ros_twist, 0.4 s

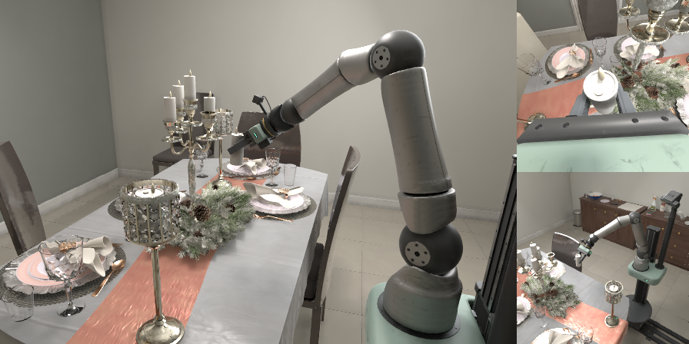R 561 -322 391, 81 -8 -58, -10 -100 0, 40. Base. Camera 209 733 680, 24 -92 -31, -97 -26 2

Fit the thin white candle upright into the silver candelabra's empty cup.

twist: {linear: {x: 0.084, y: -0.096, z: 0.206}, angular: {x: -0.01, y: -0.07, z: -0.69}}
gripper: {position: 0.030}
cmd_vel: {linear: {x: 0.000, y: 0.000}, angular: {z: 0.000}}
